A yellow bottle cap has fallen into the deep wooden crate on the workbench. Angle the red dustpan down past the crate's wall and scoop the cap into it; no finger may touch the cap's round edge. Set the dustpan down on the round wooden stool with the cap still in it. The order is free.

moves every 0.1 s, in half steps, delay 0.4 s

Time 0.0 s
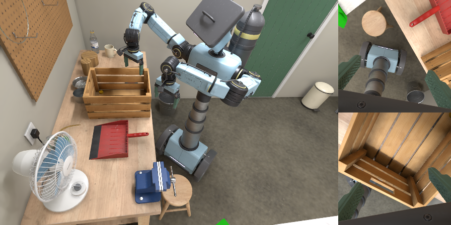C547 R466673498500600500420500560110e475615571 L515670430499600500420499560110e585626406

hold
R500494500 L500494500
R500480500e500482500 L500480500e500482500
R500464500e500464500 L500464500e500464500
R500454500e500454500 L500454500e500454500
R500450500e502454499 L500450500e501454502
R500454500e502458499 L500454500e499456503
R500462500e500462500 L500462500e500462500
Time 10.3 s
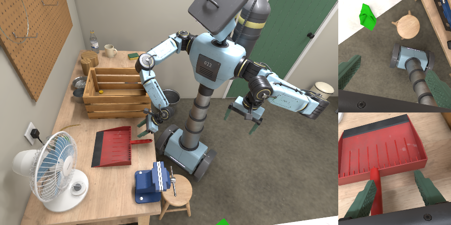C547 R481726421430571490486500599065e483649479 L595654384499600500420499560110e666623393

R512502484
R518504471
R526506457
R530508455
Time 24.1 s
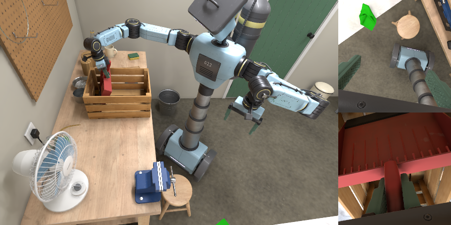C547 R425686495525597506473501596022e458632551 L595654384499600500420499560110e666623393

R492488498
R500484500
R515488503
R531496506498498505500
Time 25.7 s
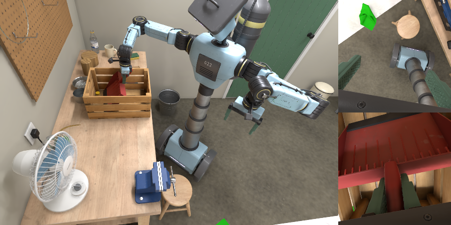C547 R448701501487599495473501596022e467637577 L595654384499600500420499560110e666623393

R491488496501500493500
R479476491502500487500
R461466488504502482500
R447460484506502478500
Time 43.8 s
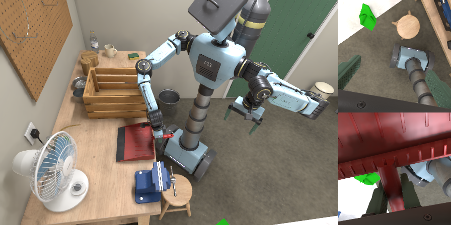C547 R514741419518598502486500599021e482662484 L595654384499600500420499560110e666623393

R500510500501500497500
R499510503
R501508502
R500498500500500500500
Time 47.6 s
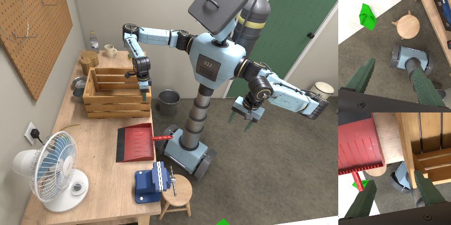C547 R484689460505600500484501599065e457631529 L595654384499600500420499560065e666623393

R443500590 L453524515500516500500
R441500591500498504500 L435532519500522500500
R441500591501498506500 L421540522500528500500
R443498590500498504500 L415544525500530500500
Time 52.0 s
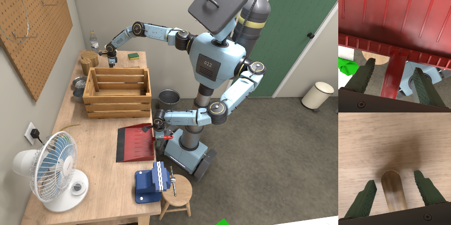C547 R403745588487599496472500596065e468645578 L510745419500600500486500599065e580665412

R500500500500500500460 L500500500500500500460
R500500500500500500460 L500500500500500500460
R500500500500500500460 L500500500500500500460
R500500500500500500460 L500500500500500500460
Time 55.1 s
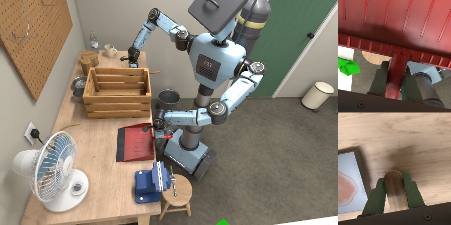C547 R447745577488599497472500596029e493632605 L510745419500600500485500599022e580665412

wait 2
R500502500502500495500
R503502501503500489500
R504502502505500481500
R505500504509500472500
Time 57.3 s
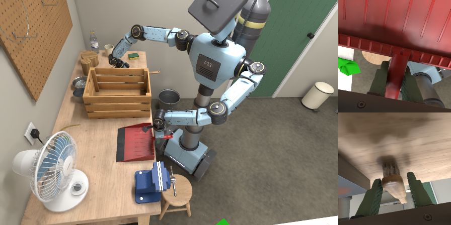C547 R451744578567572519472500596042e466650572 L510745419500600500486500599022e580665412

hold
R498500501500500500460
R498500501500500500460
R500500500500500500466
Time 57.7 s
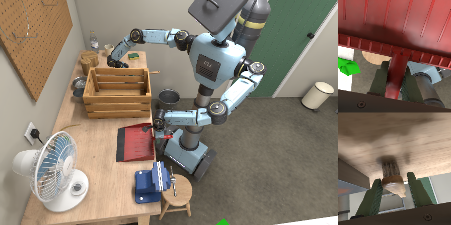C547 R452744578571567521472500596042e465653569 L510745419500600500486500599022e580665412

hold
hold
hold
R497488499
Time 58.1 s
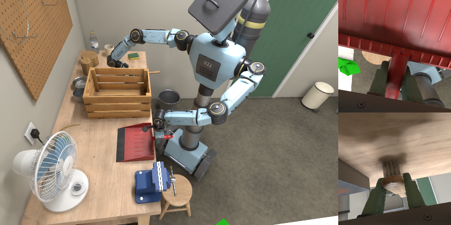C547 R452744579571567521472500596029e465654569 L510745419500600500486500599022e580665412

R495472498499500503500
R487448498498500505500
R482430496498502508500
R474420494496502514500
R466418492493502520500
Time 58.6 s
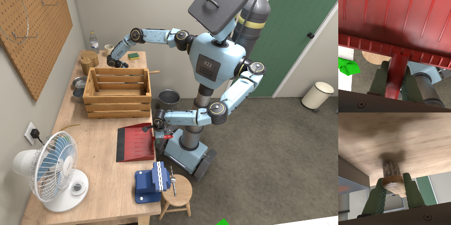C547 R451742578571567521472500596029e465653570 L510745419500600500486500599022e580665412

R457418490491502526500
R452418488490504531500
R451418486491504533500
R449418487492502534500
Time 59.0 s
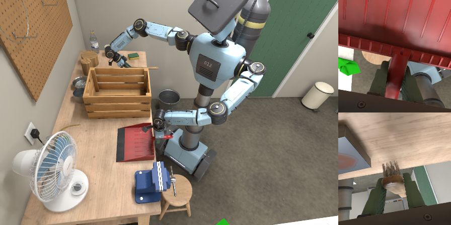C547 R446726578564575519472499596029e469643580 L510745419500600500485500599022e580665412

R448422486490502535500
R448426486489504534500
R446438482492504534500e516502516
R445448481492502534500e510506510
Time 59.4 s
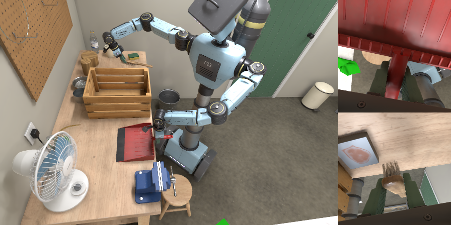C547 R436708575544589512474500597029e478637592 L510745419500600500485500599022e580665412

R446456478492502534500
R446460478493504536500
R446458478493504536500
R444458479492502534500
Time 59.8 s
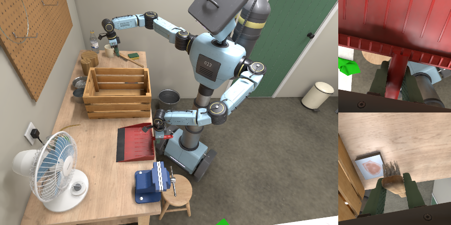C547 R424692572518598505477499597029e483635597 L510745419500600500485500599022e580665412

R444458479492502534500
R445458476493502536500
R444458474493504536500
R440462472493504536500
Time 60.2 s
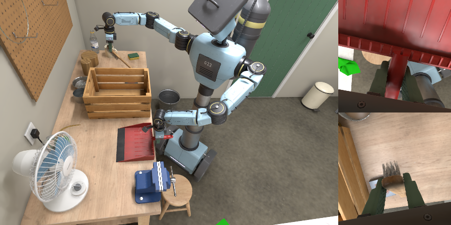C547 R412683567491600499480499598029e485636599 L510745419500600500485500599022e580665412

R434472461494502533500
R429482453495502532500
R424490444495504532500
R428494438496504530500
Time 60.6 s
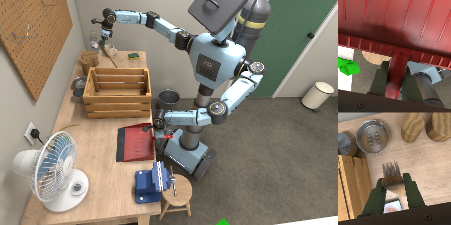C547 R399674562464593494483500598029e485636599 L510745419500600500485500599022e580665412

R445498432497502523500
R468504428497502515500
R490508425
R503510425
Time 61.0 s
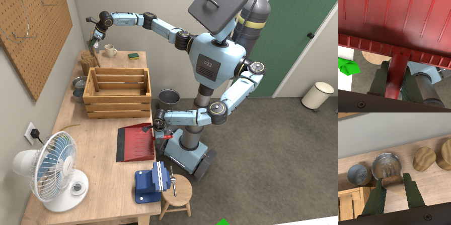C547 R383670551442581492485500599029e480636595 L510745419500600500486500599022e580665412

R509512431
R511516439
R510520448
R508524457
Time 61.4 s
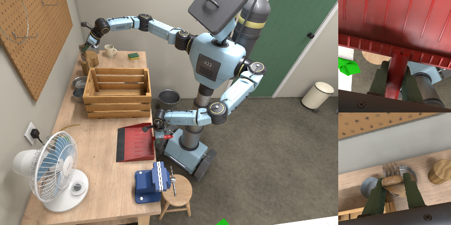C547 R377671535434575491487500599029e473636587 L510745419500600500486500599022e580665412

R507524464
R506522469
R505516476
R503510485
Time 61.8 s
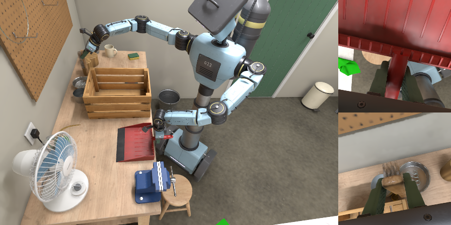C547 R379675522434575492487500599029e469636580 L510745419500600500486500599022e580665412

R503504494
hold
hold
hold
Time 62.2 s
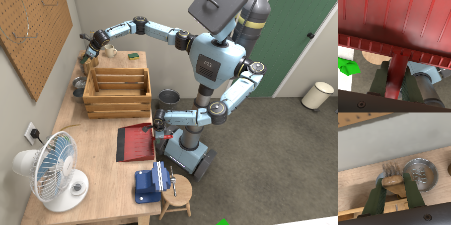C547 R380679516435575491487500599029e467637577 L510745419500600500486500599022e580665412

R499502498
R498506497
R500508496
R500508496
R500508496
R500508496
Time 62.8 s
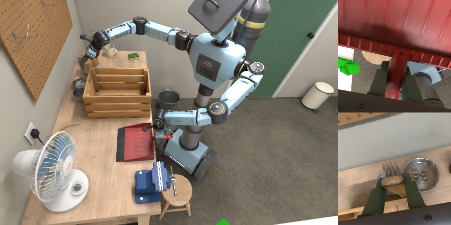C547 R380680515435575491487500599029e466638576 L510745419500600500485500599022e580665412

R498510497
R499510498
R500508500
R502506499
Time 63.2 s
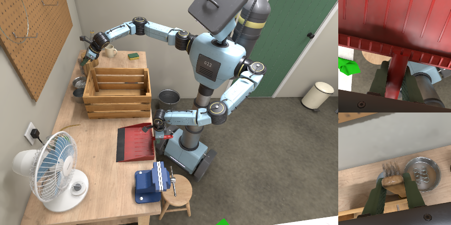C547 R380682514435575491487500599029e466638575 L510745419500600500486500599022e580665412

R500506500
R500506500
R500506500
R500506500
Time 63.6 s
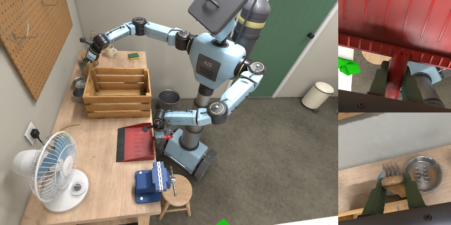C547 R380684514435575491487500599029e466638575 L510745419500600500486500599022e580665412

R500506500
R500506500
R501506502
R501506502
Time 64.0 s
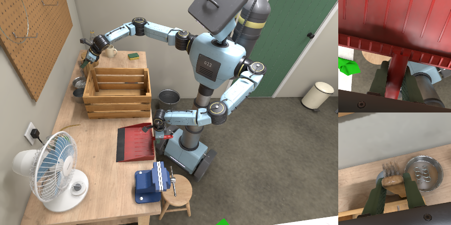C547 R380685514435575491487500599029e466639574 L510745419500600500486500599022e580665412

R500506500
R500506500
R502506499
R502506499
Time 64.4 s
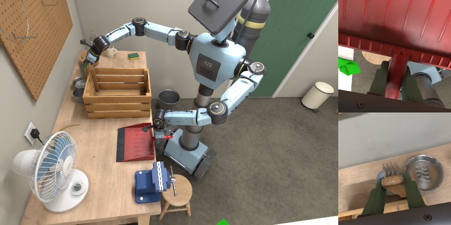C547 R380687514435575491487500599029e466639574 L510745419500600500486500599022e580665412

R500506500
R500506500
R500506500
R500506500
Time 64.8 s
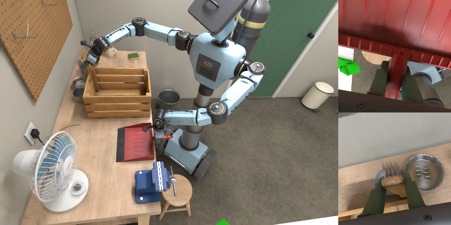C547 R380688514435575491487500599029e466639574 L510745419500600500486500599022e580665412

R500506500
hold
hold
hold
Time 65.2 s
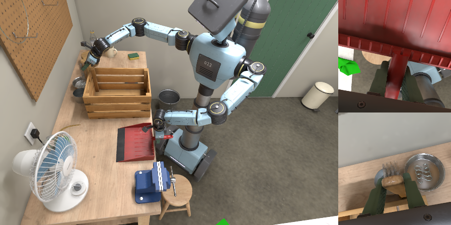C547 R380690514435575491487500599029e465639574 L510745419500600500486500599022e580665412

hold
R500502500
R500504500
R500506500
R502506499
R500500500
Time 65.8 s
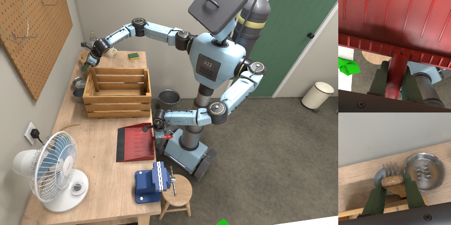C547 R380691514435575491487500599029e465639574 L510745419500600500486500599022e580665412

hold
hold
hold
hold
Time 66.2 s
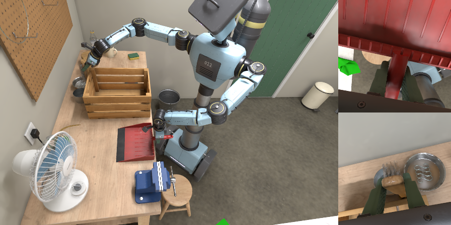C547 R380691513434575492487500599029e465640574 L510745419500600500485500599022e580665412

hold
R502498499
R504498495499500503500
R507498492
R507498492499500503500
R507498492
R508498493
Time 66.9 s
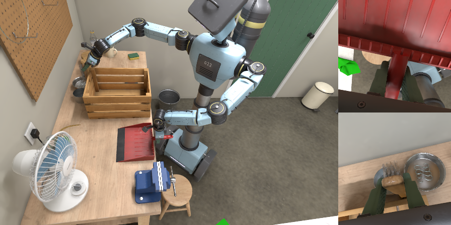C547 R380691513434575491487500599029e465639574 L510745419500600500486500599022e580665412

R507498492499500503500
R505498493
R504500491
R506498490501500502500
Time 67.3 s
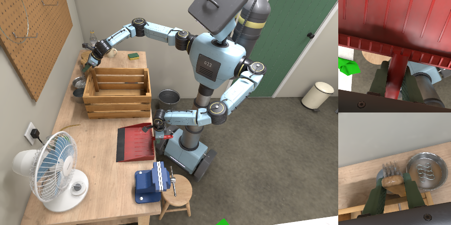C547 R382691512433574491487500599029e465640574 L510745419500600500486500599022e580665412

R506498490
R506500490499500503500
R506500490
R504500491
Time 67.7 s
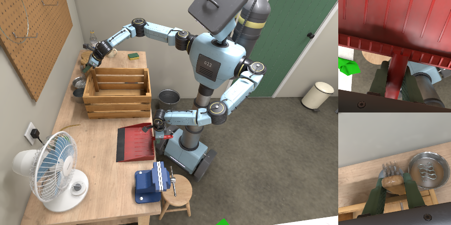C547 R383691510432573491487500599029e465640574 L510745419500600500486500599022e580665412

R503498489
R501498490
R501498490
R501500490
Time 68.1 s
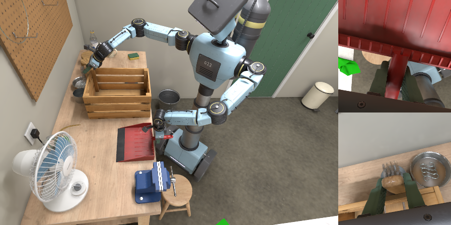C547 R384691508431572491487500599029e465640573 L510745419500600500486500599022e580665412

R503500489
R503500489
R500500488
R501500490
